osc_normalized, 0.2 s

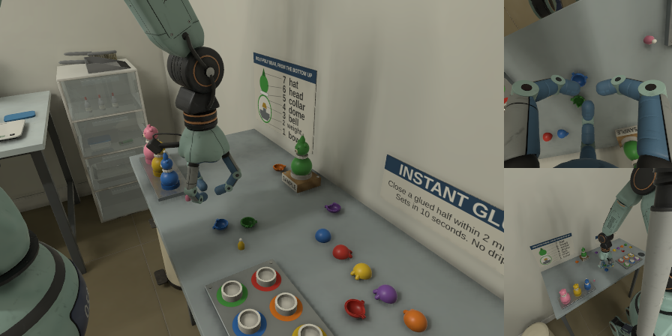R 313 54 874, -1 0 -100, 77 64 0, 24, tips 0 -20 133, 18 10 132, -17 10 133. Base. Camera 145 -501 1239, 38 79 -47, 89 -45 -4

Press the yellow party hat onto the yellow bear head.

[0.045, -0.229, -0.086, -0.002, 0.000, 0.216, 0.66, 0.000, 0.000, 0.000, 0.000, 0.000, 0.000, 0.000, 0.000, 0.000, 0.000, 0.000, 0.000]
